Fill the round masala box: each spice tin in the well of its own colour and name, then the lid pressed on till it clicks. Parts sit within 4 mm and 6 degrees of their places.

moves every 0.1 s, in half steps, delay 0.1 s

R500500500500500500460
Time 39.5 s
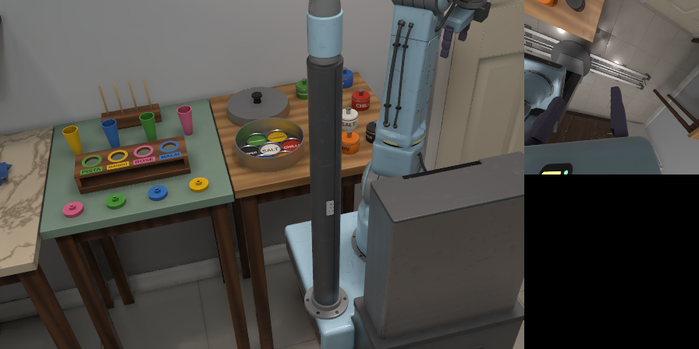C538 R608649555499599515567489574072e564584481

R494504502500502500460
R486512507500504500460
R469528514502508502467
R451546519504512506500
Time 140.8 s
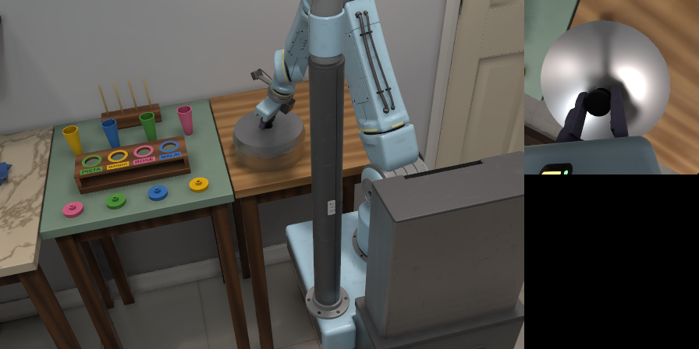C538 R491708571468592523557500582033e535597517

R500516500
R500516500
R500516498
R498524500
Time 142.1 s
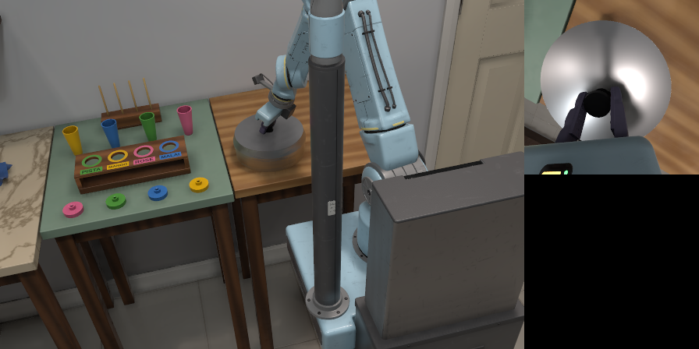C538 R491712571467591523558500582033e537599521

hold
hold
R500498500
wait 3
R500500500500500500515
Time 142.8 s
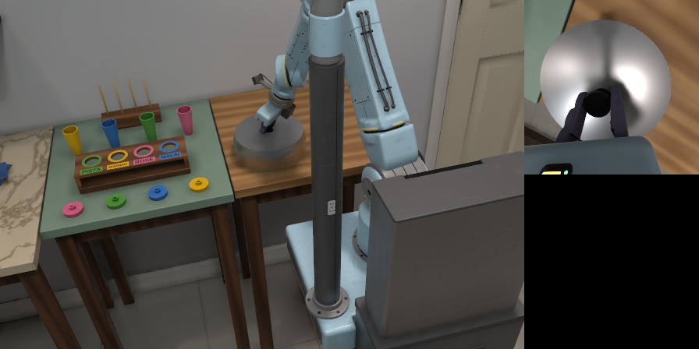C538 R491712571467592523558500582033e536599520

hold
hold
hold
hold
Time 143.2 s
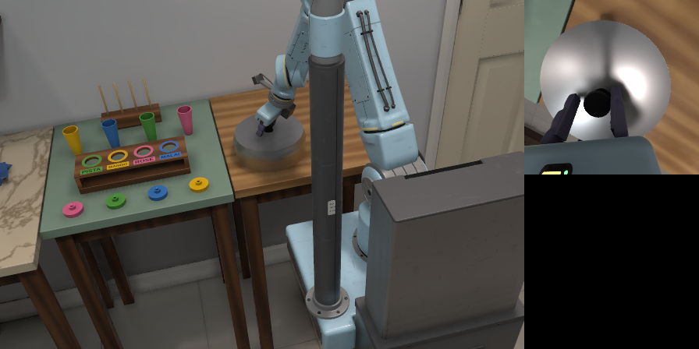C538 R492712571467592523558500582048e536599520

R504488498
R510472497
R521448491
R531428486
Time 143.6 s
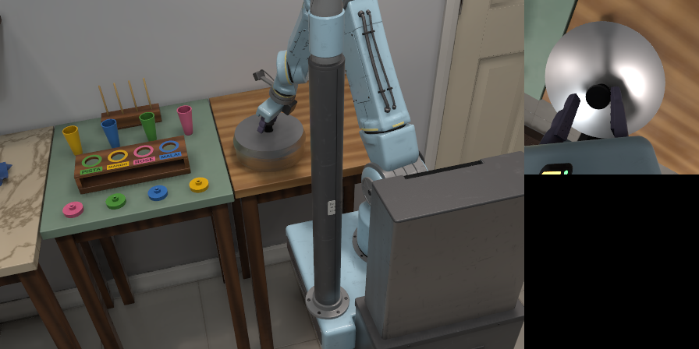C538 R493707571467592523557500582048e536597517

R537418480
R539418478
R531436484
R521456487
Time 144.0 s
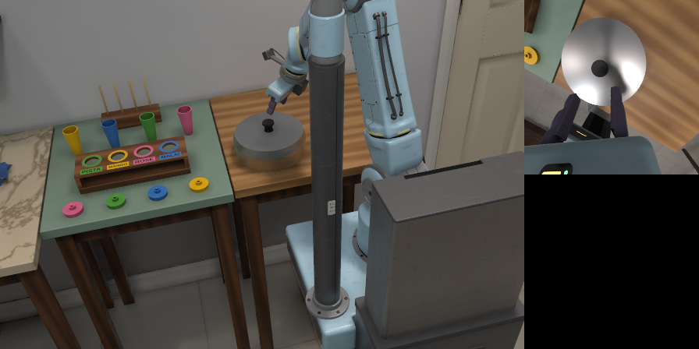C538 R501690567467592523558500582048e542589502

R508480495
hold
hold
hold
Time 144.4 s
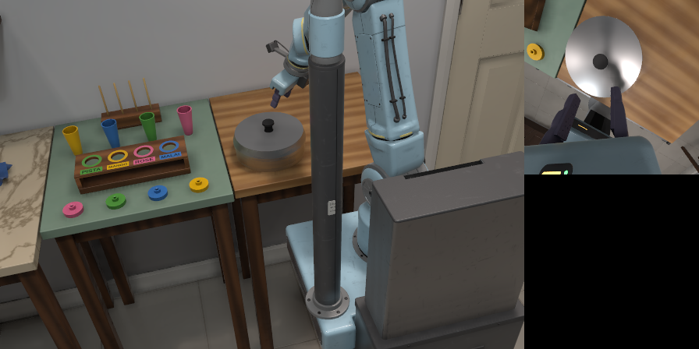C538 R503686565467592523557500582048e545587496

hold
hold
hold
hold
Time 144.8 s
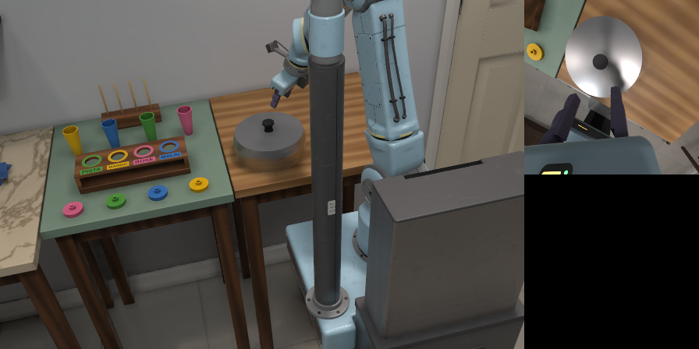C538 R503686565467592523557500582048e545587496

hold
hold
hold
hold
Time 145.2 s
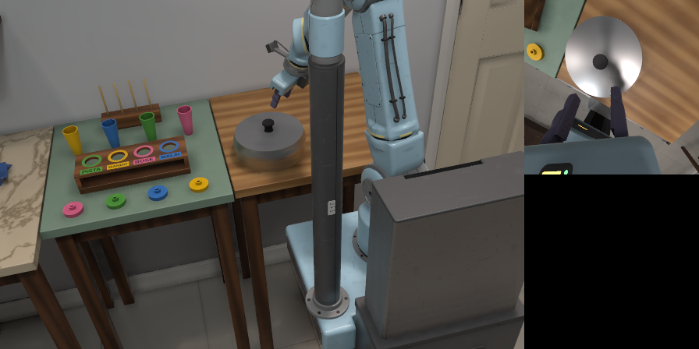C538 R503686565467592523557500582048e545587496

done
